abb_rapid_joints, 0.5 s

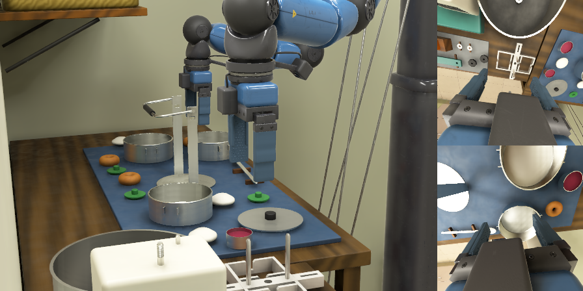R joints -4 -2 111 0 -108 1, 423 -195 130, 3 0 -100, 4 -100 0, 94. L joints 38 50 50 0 -100 -38, 566 599 235, 0 0 -100, 0 -100 0, 94. Torso joints 830. Base. Camera 905 1519 523, -29 -92 -26, -95 30 -1
T_ROB_R: MoveAbsJ [-3.6,-1.6,111.4,-0.1,-108.3,1.3], vmax, fine, tool0;
T_ROB_R: g_MoveTo 94.0;
T_ROB_L: MoveAbsJ [38.2,49.9,50.3,0.0,-100.2,-38.2], vmax, fine, tool0;
T_ROB_L: g_MoveTo 94.0;
Set_torso [830.2];
Set_base [0.0,0.0,0.0];

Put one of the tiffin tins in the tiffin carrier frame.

T_ROB_R: MoveAbsJ [6.3,-1.3,104.6,14.2,-86.9,-39.8], vmax, fine, tool0;
T_ROB_R: g_MoveTo 44.9;
T_ROB_L: MoveAbsJ [38.2,49.8,50.4,0.0,-100.2,-38.2], vmax, fine, tool0;
Set_base [0.2,0.1,0.0];
